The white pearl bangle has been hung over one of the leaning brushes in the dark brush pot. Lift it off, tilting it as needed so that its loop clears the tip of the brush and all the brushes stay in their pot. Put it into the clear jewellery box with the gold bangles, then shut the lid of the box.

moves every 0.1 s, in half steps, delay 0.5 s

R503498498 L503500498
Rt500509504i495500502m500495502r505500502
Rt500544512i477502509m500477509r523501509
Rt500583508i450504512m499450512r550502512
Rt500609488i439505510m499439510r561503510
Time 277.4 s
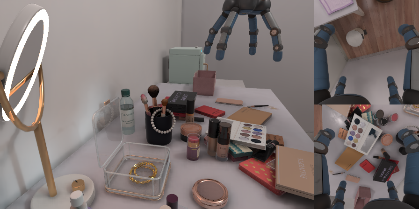C520 R563514407497600500430498571195t500390679i609500679m500609679r391500679e668421414 L562487151496600503598504518195t500610679i610500679m500390679r390500679e594422248

Rt500594472i443503503m499443503r557503503
Rt500555474i466502499m500466499r534502499
Rt500521486i489501499m500489499r511501499
Rt500506495i499500499m500498499r501500499
Rt500495504i494498490m500494490r506499490
Rt500490507i490496469m501491469r510497469
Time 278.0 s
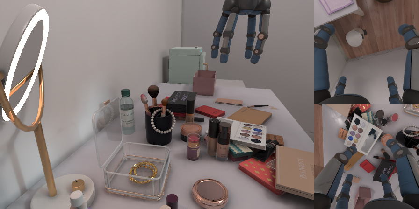C520 R563514407497600500430498571052t500488684i560504692m499560692r440502692e668421414 L562487151496600503598503518195t500610679i610500679m500390679r390500679e594422248

Rt500484510i497495448m501497448r503497448
Rt500480512i505497454m501504453r495497454
Rt500478514i509498472m501495463r491499472
Rt500490506i506500494m500503488r494500494
Ri503500497m500503497r497500497
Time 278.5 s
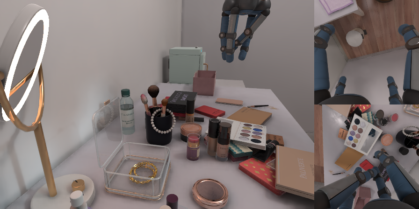C520 R563514407497600500430498571000t500522665i532504685m499532685r468503685e668421414 L562487151496600503598503518195t500610679i610500679m500390679r390500679e594422248

Rt500497502m500501500
Rt500490504i501500497m500495502r499500497
Rt500490504m500495502
Rt500490504m500495502
Rt500490503m500496502
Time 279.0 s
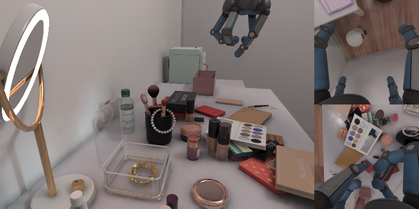C520 R563514407497600500430498571011t500501678i533500635m500532633r467500635e668421414 L562487151496600503598503518195t500610679i610500679m500390679r390500679e594422248

Rt500490503m500498503
Rt500490503m500499503
Rt500490502m500500504
Rt500490502m500500504
Rt500490502m500500504
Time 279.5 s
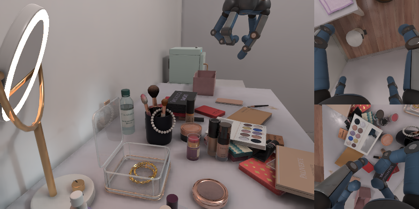C520 R563514407497600500430498571019t500489683i534500632m500528635r466500632e668421414 L562487151496600503598503518195t500610679i610500679m500390679r390500679e594422248

Rt500490501m500501504
Rt500489501m500501504
Rt500489501m500502504
Rt500490501m500502504
Rt500490500m500502504
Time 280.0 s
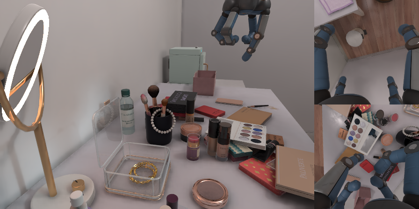C520 R563514407497600500430498571034t500473687i534500632m500527641r466500632e668421414 L562487151496600503598503518195t500610679i610500679m500390679r390500679e594422248

Rt500490500m500501504
R505494497t500490500m500501504
Rt500490499m500502504
Rt500490499m500502504
Rt500490499m500502504
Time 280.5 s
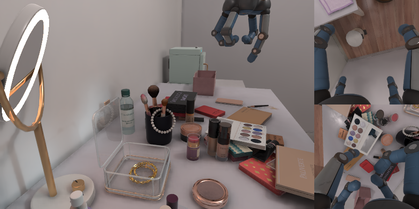C520 R563514407497600500430498571052t500457689i534500632m500529647r466500632e668421414 L562487151496600503598503518195t500610679i610500679m500390679r390500679e594422248

Rt500490498m500502504
R499498496t500490498m500502504
R492502489504496502500t500490498m500502504
R482508481511490505500t500494498m500502504
R471512472515486507500t500498498m500503504
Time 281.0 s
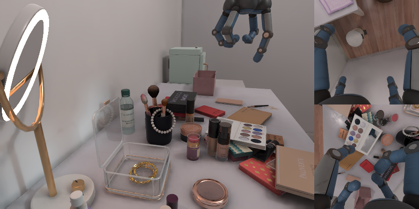C520 R563513407497600500430498571070t500442688i534500632m500531653r466500632e668421414 L563487151496600503598503518195t500610679i610500679m500390679r390500679e594422248

R463516465517482507500t500501499m500503503
R457520459520478508500t500504499m500503503e449494490
R456522458523478508500t500505499m500503503e448514495
R455522456522478511500t500504498m500503503e452536502
R454522459522478511500t500506497m500503503e450532498
